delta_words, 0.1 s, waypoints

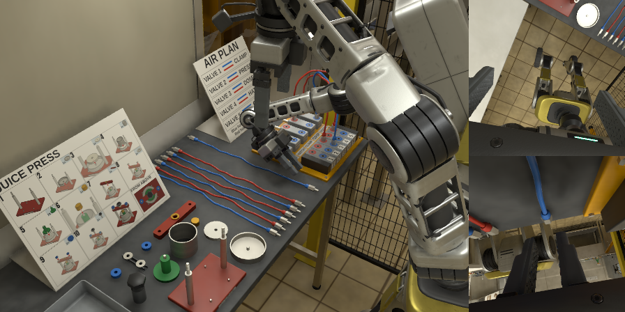R 191 893 1125, 66 61 -43, 54 0 84, 22. L 64 389 667, 0 100 0, 35 0 93, 110. Base. Camera 952, 0 60 80, 100 0 0

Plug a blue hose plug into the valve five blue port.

R right 10 down 10 near 5 tipaway 1 L right 1 up 1 B500500500
